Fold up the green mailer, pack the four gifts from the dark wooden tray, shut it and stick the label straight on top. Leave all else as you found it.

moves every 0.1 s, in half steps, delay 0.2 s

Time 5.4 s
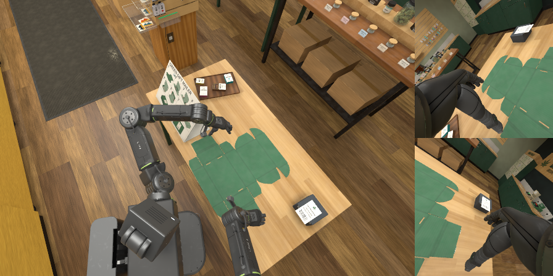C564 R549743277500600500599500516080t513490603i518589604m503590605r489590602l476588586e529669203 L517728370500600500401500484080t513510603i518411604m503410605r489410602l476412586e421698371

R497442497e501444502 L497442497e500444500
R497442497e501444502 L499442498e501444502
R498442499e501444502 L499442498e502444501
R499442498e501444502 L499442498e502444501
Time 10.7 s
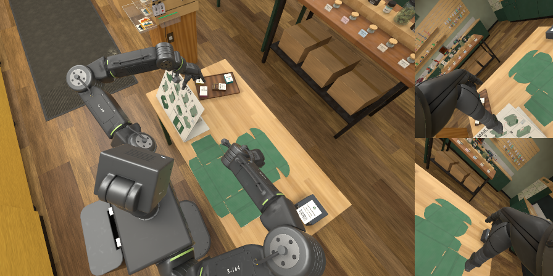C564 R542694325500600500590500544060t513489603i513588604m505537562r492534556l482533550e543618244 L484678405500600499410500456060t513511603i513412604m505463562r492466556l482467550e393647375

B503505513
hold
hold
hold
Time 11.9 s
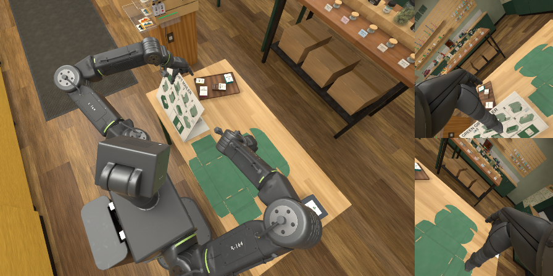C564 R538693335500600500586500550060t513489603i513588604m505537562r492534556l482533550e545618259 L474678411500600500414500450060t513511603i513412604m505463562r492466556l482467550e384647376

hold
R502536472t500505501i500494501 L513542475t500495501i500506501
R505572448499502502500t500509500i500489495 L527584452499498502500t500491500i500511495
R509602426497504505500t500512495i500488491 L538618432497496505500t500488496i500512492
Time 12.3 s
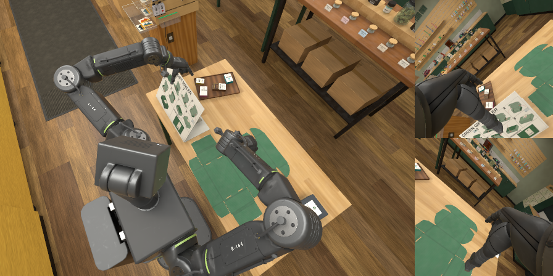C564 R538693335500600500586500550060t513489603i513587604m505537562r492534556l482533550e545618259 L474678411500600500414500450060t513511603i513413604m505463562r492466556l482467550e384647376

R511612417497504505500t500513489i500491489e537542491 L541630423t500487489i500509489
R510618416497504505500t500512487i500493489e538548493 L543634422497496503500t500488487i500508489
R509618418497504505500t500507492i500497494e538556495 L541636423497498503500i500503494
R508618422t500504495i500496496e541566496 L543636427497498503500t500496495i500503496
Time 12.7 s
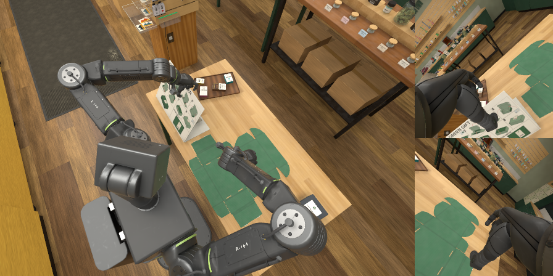C564 R539706326498600499587502549040t513503600i513573598m505537562r492534556l482533550e550623257 L479693403498600499415498448040t513497600i513427598m505463562r492466556l482467550e386647378

R512618428497504505500t500502500i500498500e542574494 L544636432497498503500t500499500i500501499r500500499
R517620432t500507499i501493498m500500498r500500498l500500498e542582494 L547636440499496502500t500493500i501508498m500500498r500500498l500500499
R524620441497502505500t500502499i500499500m500499500r500500499l500499500e545600484 L551638447499496502500t500499500i500501500m500501500r500500499l500501500
R529620450497504505500t500500499i500501500l500500501e550614470 L552640457499496502500t500500499m500500501
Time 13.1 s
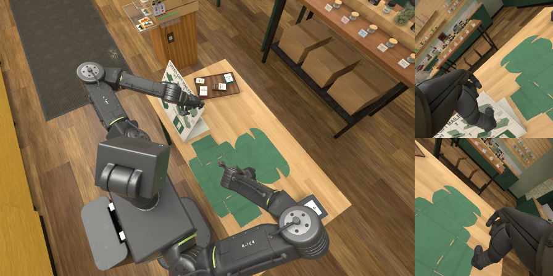C564 R541725314496600498588504547030t513510591i513568591m505537562r492534556l482533550e556633256 L486715392495600497415495447030t513490591i513432592m505463562r492466556l482467550e394654387

R535622456m500500501r500500501e546630459 L555640467499496502500m500500501r500500501l500500501
R540624465499504502500e537640451 L554642479499498502500
R544624474499502502500t500499500e529644443 L557644487499498502500
R551624482499502502500e514650437 L558644497499498502500
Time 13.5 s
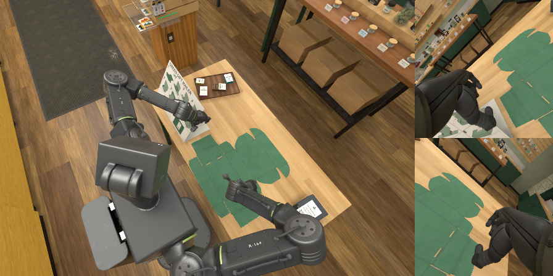C564 R546747306493600497589508546027t513512591i513567592m505536562r492534555l482533550e564650252 L495740385494600495417492445028t513489591i513433592m505463562r492466555l482467550e406672395

R555626490499502502500e502646439 L560646505499496504500
R561626494499504502500e490644445 L560646513
R563628495499504502500e481626464 L562646517
R564628497499504502500 L562646519501498502500
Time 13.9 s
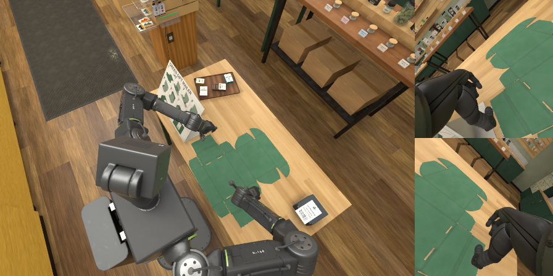C564 R554767304491599495589510545028t513511591i513567592m505537562r492534556l482533550e567672243 L505763385492599493418489444028t513489591i513433592m505463562r492466556l482467550e418691395

R560620499 L558638520501498502500
R544586501 L542602514
hold
R511516501
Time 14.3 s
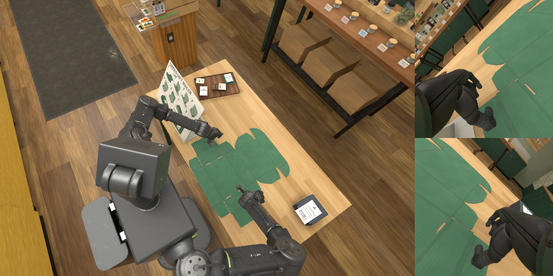C564 R564787304489599494590512543028t513511591i513567592m505537562r492534556l482533550e564690240 L514786387490599493419488443028t513489591i513433592m505463562r492466556l482467550e430707390

L501504502
hold
hold
R502532501 L502530501
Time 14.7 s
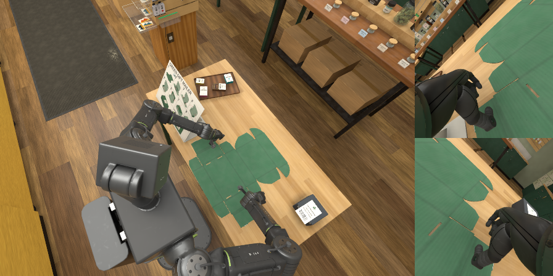C564 R566791304489599495590512543028t513511591i513567592m505537562r492534556l482533550e563694240 L516791388490599493419488443028t513489591i513433592m505463562r492466556l482467550e434711388

R502560501 L502558501e524524482
R502572499e472560512 L502572499e529530479
R500564500 L499564498
R497546497 L497546497
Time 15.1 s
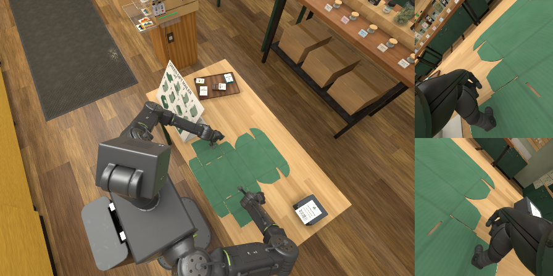C564 R567795304489599495590512543028t513511591i513567592m505537562r492534556l482533550e562697242 L517795389490599493419488443028t513489591i513433592m505463562r492466556l482467550e435713387

R492530494 L492530494
R487516491 L489516491
R488508489 L488506489
R493502485 L493502485
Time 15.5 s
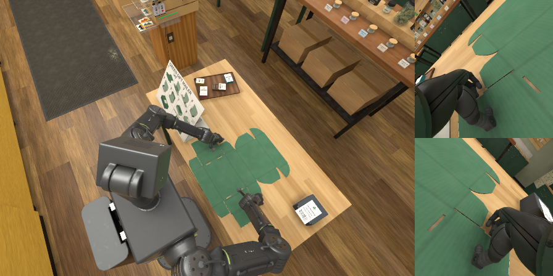C564 R566804304489599495590512543028t513511591i513567592m505537562r492534556l482533550e558704243 L517804388490599493419488443028t513489591i513433592m505463562r492466556l482467550e438716384

R502500479 L500500479
R511500467 L511500467
R522500456 L520500456
R528500448 L528500448
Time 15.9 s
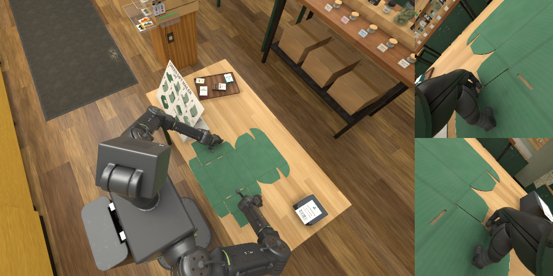C564 R566804302489599495590512543028t513511591i513567592m505537562r492534556l482533550e558705241 L516804386490599493419488443028t513489591i513433591m505463562r492466556l482467550e437717383

R531500443 L533500442
R533500442e507486462 L532500440
R529500445e509482466 L531500443
R525498453 L525500453
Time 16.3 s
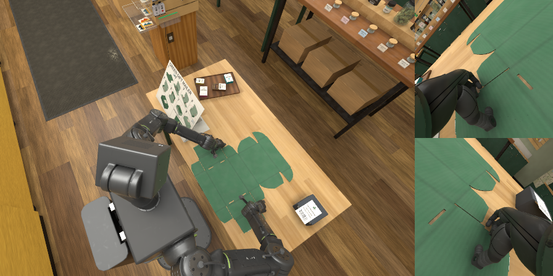C564 R569804295490599495590512543028t513511591i513567591m505537562r492534556l482533550e559704235 L519804380490599493419488443028t513489591i513433591m505463562r492466556l482467550e440720381

R519498467 L519498465
R518494482 L517494480i500499501
R518488497 L517488495
R516472504 L516474506
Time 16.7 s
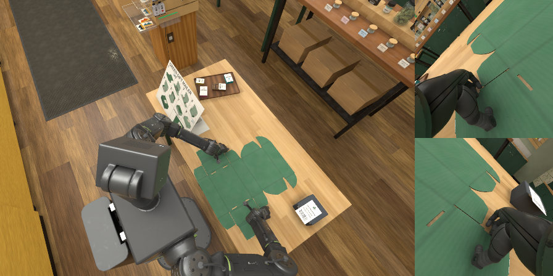C564 R574804287489599495590512543028t513511591i513567592m505537562r492534556l482533550e560701230 L524804372490599493419488443028t513489591i513433591m505463562r492466556l482467550e443723378

R519458507499502498500 L518458511500498500500
R535450512503508491500 L528450525506492492500i500500499
R558452518507516481500 L544452541514484483500e518492505
R585462526512524469500 L564462560522474475500
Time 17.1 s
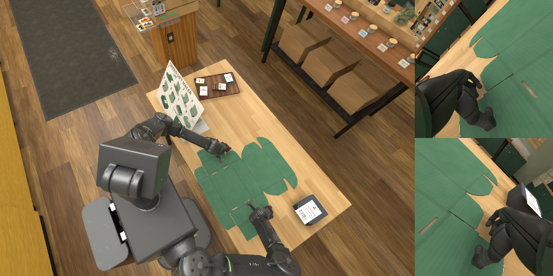C564 R577800288490599495590511542028t513511591i513567592m505537562r492534556l482533550e561699229 L527800372491599493419488442028t513489591i513432592m505463562r492466556l482467550e445722378

R599472529514530464500e494516529 L576472571524470470500
R578484522512524469500 L559482555520476475500
R546492513 L533490534
hold
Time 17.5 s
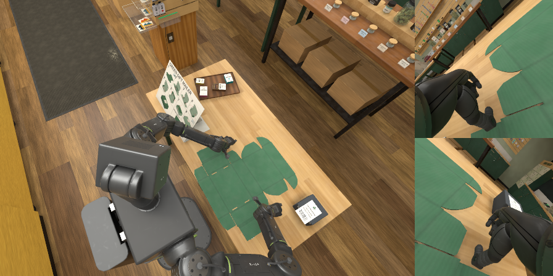C564 R590794292504600501595496531028t513511591i513567592m505537562r492534556l482533550e561698230 L538794382503600503427504432028t513489591i513432591m505463562r492466556l482467550e449722378

hold
hold
L499500498
hold
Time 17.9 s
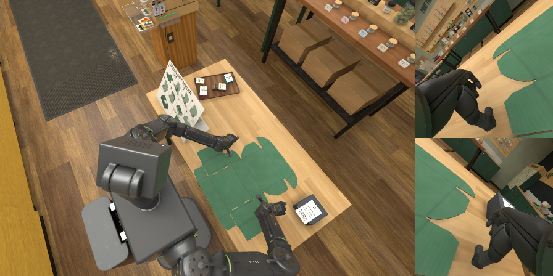C564 R595794293510599503596489527028t513511591i513567592m505537562r492534556l482533550e561700232 L540794385507599507430510429028t513489591i513432591m505463562r492466556l482467550e451723376

R498504501 L499504498
R490530501500502500500 L498530501500502500500
R482556503500504500500 L496556501
R478564504 L498564499502504499500
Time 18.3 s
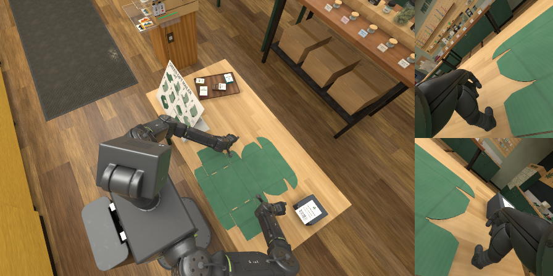C564 R595794293510599503596489527028t513511591i513567592m505537562r492534556l482533550e561700232 L541794385508599507430510429028t513489591i513432591m505463562r492466556l482467550e451723376

R482552510 L500554494
R485532513 L505532488
R488512514 L506514484500500500500
R489492514e502496514 L506490484
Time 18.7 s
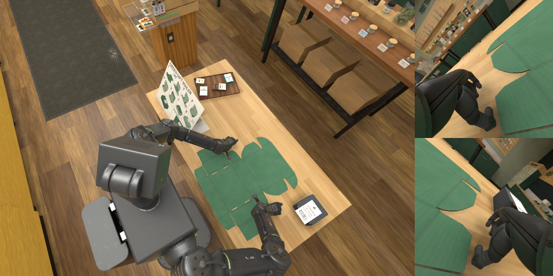C564 R592803295510599503596490525028t513511591i513567592m505537562r492534556l482533550e557706236 L541803385508599507429511430028t513489591i513432591m505463562r492466556l482467550e453726372

R491474511e512482505 L506472486
R489458514 L506458486
R488450516t503499500 L509452481t503501500
R484446522 L511448476t504501500e504486513
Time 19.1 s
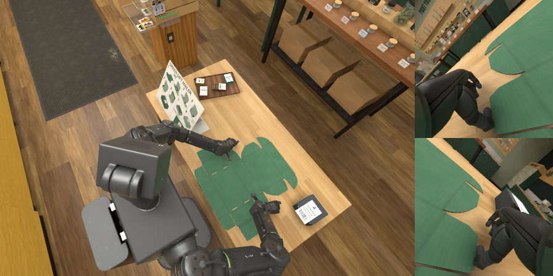C564 R591803296510599503596489525028t510512590i513567592m505537562r492534556l482533550e557707238 L542802383508599507429511430028t510488590i513432591m505463562r492466556l482467550e454727371

R480448531t506498500 L517448466500500500500t506502500
R473454544500494500500t507498500 L524452455502506499500t507502500
R469462555501486498500t508497501 L531462443501514498500t509502500
R461474566503472495500t510497501e502492529 L536474433503528495500
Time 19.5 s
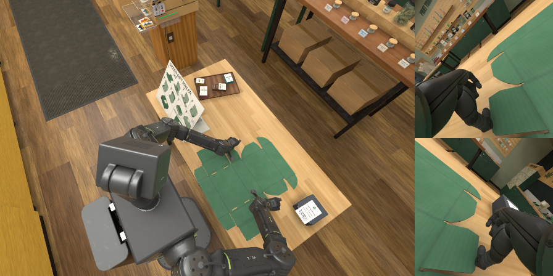C564 R589794300511599503596489525027t508513590i513567592m505537562r492534556l482533550e559702237 L544794380508599508429511431027t508488590i513432591m505463562r492466556l482467550e454725373

R459488573504460493500t512496501e499498532 L540488425504540493500t513503501
R456504576505450490500e495506533 L543504422505550490500t514504501
R456520576507446489500t516495501e491516532 L541520423505554488500t515505501
R461538570507450489500t516494501 L541538429505550488500t516506501
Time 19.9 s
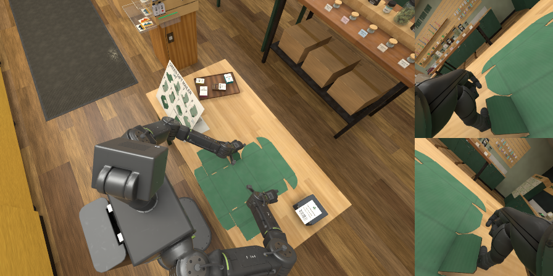C564 R584788309513599505591486540025t505514589i513567592m505537562r492534556l482533550e561699239 L549787370511599508419514443025t506486589i513432591m505463562r492466556l482467550e456724374

R467554562506458492500t513493501 L535554442505542490500t512507501
R479558548506472492500t507492500 L531554457503528491500t504506500
R480542531505484494500t504496500 L515544466t501503500
R480544517t501498500 L502546472t498502500
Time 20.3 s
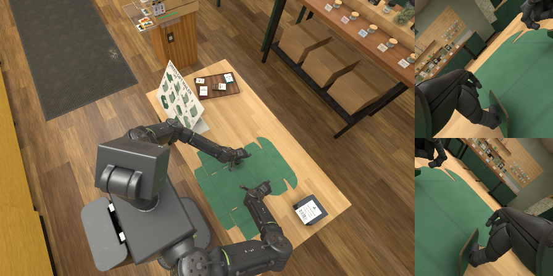C564 R578793320514598512577482562030t522509591i513568592m505537562r492534556l482533550e559702245 L556793360517598506408519466030t522491591i513432591m505463562r492466556l482467550e459725372

R484548509t497500500 L499548482501502498500t496501500
R492540507t496501500 L501538489t496500500
Rt495502500 L503524495t496499499
Rt495502499 Lt496498499
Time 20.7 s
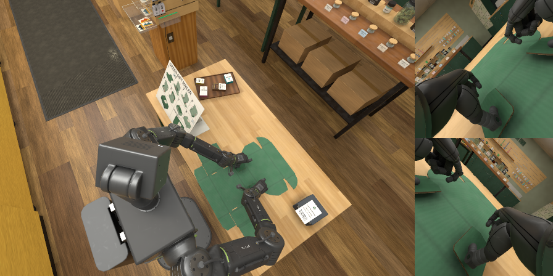C564 R575800323515598514573479565032t523507591i513568592m505537562r492534556l482533550e555708248 L557800356520598506407521471032t520492591i513432591m505463562r492466556l482467550e461728366

Rt495502499 Lt498499499
Rt495501499 L503508503t497499499
Rt495501500 Lt496499499
Rt494501499 Lt495499499
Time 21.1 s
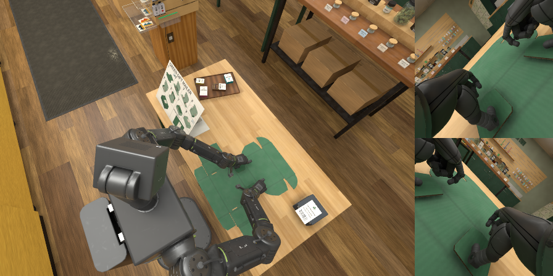C564 R575802324515598514573479565029t518510591i513568592m505537562r492534556l482533550e553710250 L557801355519598506407520471030t517490591i513432591m505463562r492466556l482467550e462729364

Rt493501499
Rt494500499 Lt496500500
R499496498e503494503 L499498504
R501462498e520468492 L498464507e495484525
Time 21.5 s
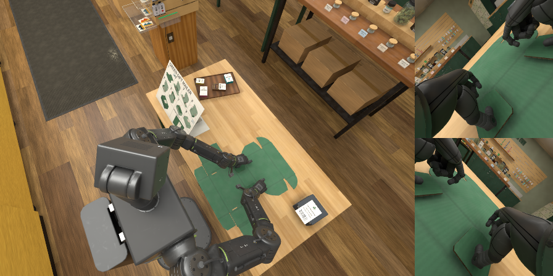C564 R575802324515598514573480565028t513512590i513568592m505537562r492534556l482533550e553710250 L557802355519598506407520471028t514489590i513432591m505463562r492466556l482467550e463729364

R501422496e539442478 L496424507t498501500e487470548
R498392488500502500500t501498500e550424464 L489392505e479462563
R489386476500504500500t502498500e547424455 L474386504500496500500t500501500e470462561
R471410446499512502500t503499500e535442442 L440410503499488502500t502500500e449474553
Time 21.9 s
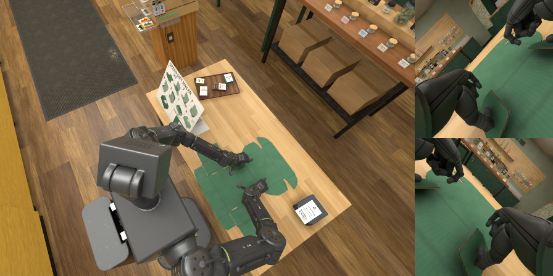C564 R576796324515598514573479565028t509512590i513568592m505537562r492534556l482533550e556707248 L557796356520598506407521471028t511489590i513432591m505463562r492466556l482467550e462727367

R453440414497520505500e522464429 L403440504497480505500e425484541
R436470384495528506500e508486416 L368470506497474505500e402494534
R426488366496532507500t501500500e498502411 L345488507495468506500t501500500e389494525
R419498355496534507500e491510409 L335498508496466507500e383492521
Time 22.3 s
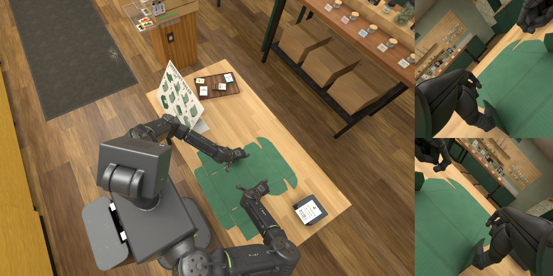C564 R572782315515598512578480560029t512511590i513568592m505537562r492534556l482533550e562697240 L548782357518598507409519464029t512489590i513432591m505463562r492466556l482467550e454723376

R418502351496536507500e478522400 L331502507496464507500e384484516
R417504350496536507500e467530391 L330504510496464507500e387478513
R418504351496536507500e452536383 L331506507496464507500e391470512
R420512361496534507500e428552373 L342512508496466507500
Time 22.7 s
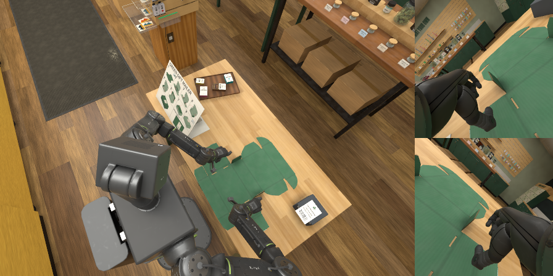C564 R560782293513599508588485545029t513511590i513568592m505537562r492534556l482533550e561698225 L522782358514599507416516448029t513489590i513432591m505463562r492466556l482467550e436721380

R430524377495530506500e402564369 L360524507498470507500
R452552410497522503500e409564406 L399552503497478505500
R472574442496514501500 L438574502499486504500
R487566471 L471566500
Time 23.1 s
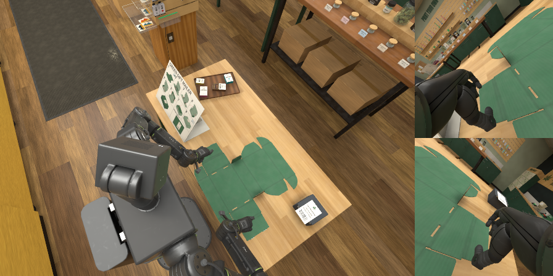C564 R547784272510599504595489529029t513511590i513568592m505537562r492534556l482533550e552705206 L499784359509599507426512434029t513489590i513432591m505463562r492466556l482467550e419717381

hold
L494518500
hold
hold
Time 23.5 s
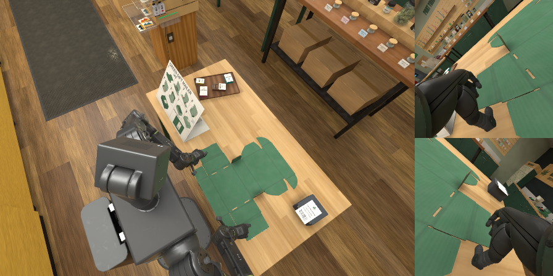C564 R545793267510599502596490525029t513511590i513568592m505537562r492534556l482533550e543712200 L493793360508599507429510430029t513489590i513432591m505463562r492466556l482467550e417718378

hold
R499500498
hold
R498518501 L499516498
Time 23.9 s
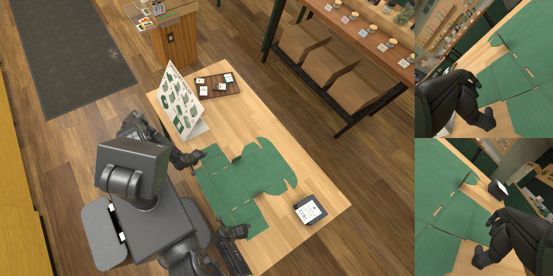C564 R545794267510599502596490525029t513511590i513568592m505537562r492534556l482533550e543713200 L493794359507599507429510430029t513489590i513432591m505463562r492466556l482467550e416719378

R494548502 L498546494
R490564503 L498564492
R489560505 L499560490
R490542509 L502542487
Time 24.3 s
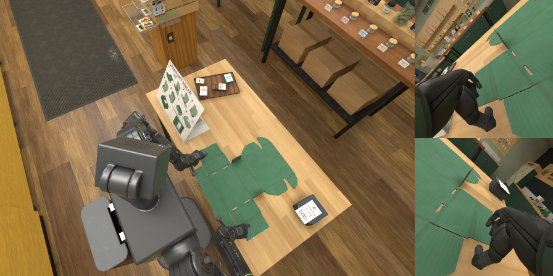C564 R545798267510599502596490525029t513511590i513568592m505537562r492534556l482533550e543714201 L493798359507599507429510430029t513489590i513432591m505463562r492466556l482467550e417720377

R489522514 L506524484
R490502516 L507502483
R491482513e509498508 L506482484
R491466511 L506464486
